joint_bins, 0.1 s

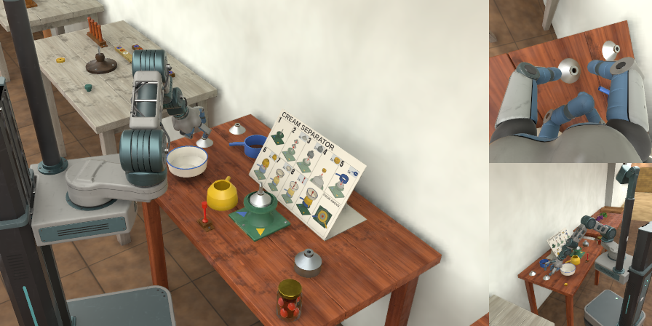R joints 22 -100 51 93 16 4 113, 424 455 73, 37 42 -83, 75 -66 0, 48, tips 0 -34 157, 52 0 157, 0 33 158, 23 0 98. Torso joints 553. Base. Camera 197 -1358 1216, 18 80 -58, 98 -22 0

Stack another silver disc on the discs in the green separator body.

127 132 129 125 126 129 125 77 128 128 128 128 128 128 128 128 128 128 128 128 127 128 128 128
